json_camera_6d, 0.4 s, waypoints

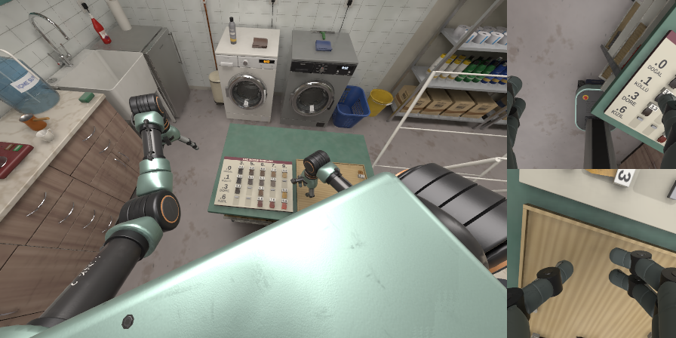R 249 97 816, 8 52 85, -25 -81 52, 34, tips 0 -27 146, 12 25 146, -12 25 146. L -313 -66 704, 0 50 87, 91 -35 20, 126, tips 0 75 145, 12 -74 147, -12 -74 147. Base. Head -24 60. Camera 830, 0 -50 -87
{"right": {"position": [0.249, 0.097, 0.816], "rotation": [-0.965, 0.256, -0.063, -0.251, -0.814, 0.524], "gripper": 0.034, "thumb": [0.000, -0.027, 0.146], "index": [0.012, 0.025, 0.146], "middle": [-0.012, 0.025, 0.146]}, "left": {"position": [-0.313, -0.066, 0.704], "rotation": [-0.408, -0.790, 0.457, 0.913, -0.354, 0.204], "gripper": 0.126, "thumb": [0.000, 0.075, 0.145], "index": [0.012, -0.074, 0.147], "middle": [-0.012, -0.074, 0.147]}, "base": [0.000, 0.000, 0.000], "head": [-0.419, 1.048]}

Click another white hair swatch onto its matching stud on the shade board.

{"right": {"position": [0.353, 0.160, 0.789], "rotation": [-0.957, -0.118, 0.263, 0.235, -0.849, 0.473], "gripper": 0.034, "thumb": [0.000, -0.027, 0.146], "index": [0.012, 0.025, 0.146], "middle": [-0.012, 0.024, 0.146]}, "left": {"position": [-0.313, -0.066, 0.704], "rotation": [-0.408, -0.790, 0.456, 0.913, -0.354, 0.204], "gripper": 0.126, "thumb": [0.000, 0.075, 0.145], "index": [0.012, -0.074, 0.147], "middle": [-0.012, -0.074, 0.147]}, "base": [0.000, 0.000, 0.000], "head": [-0.419, 1.048]}
